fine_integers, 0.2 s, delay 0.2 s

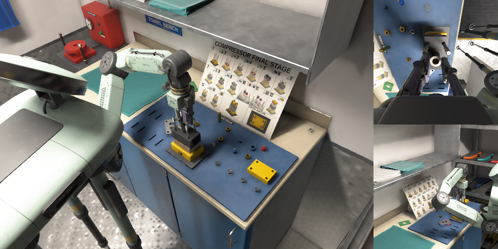R 459 -205 188, 0 0 -100, -97 25 0, 26. Base. Camera -163 -631 912, 59 40 -70, 48 -87 -9
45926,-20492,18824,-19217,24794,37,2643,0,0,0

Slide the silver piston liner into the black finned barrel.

45940,-20479,16174,-19217,24792,44,1758,-4,-5,0
